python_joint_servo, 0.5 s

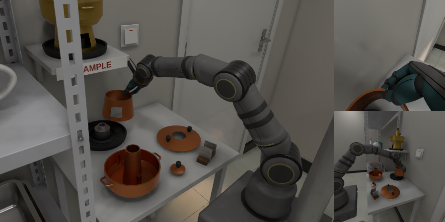R joints -26 33 -23 76 -9 37 110, 671 63 955, 58 42 -70, 26 -91 -33, 0, tips 11 34 104, 18 43 104, 3 49 105. Torso joints 441. Base. Camera -100 656 1427, 59 -64 -49, -71 -70 7
arm.servo_j([-0.447, 0.571, -0.409, 1.319, -0.160, 0.651, 1.921])
arm.gripper.move(0.000)
arm.move_thumb(0.011, 0.034, 0.104)
arm.move_index(0.018, 0.043, 0.104)
arm.move_middle(0.003, 0.049, 0.105)
torso.move(0.441)
base.move(0.000, 0.000, 0.000)

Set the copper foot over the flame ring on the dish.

arm.servo_j([-0.206, 0.664, -0.081, 1.191, 0.024, 0.569, 1.391])
arm.move_thumb(0.018, 0.049, 0.098)
arm.move_index(0.017, 0.036, 0.101)
arm.move_middle(0.004, 0.042, 0.101)
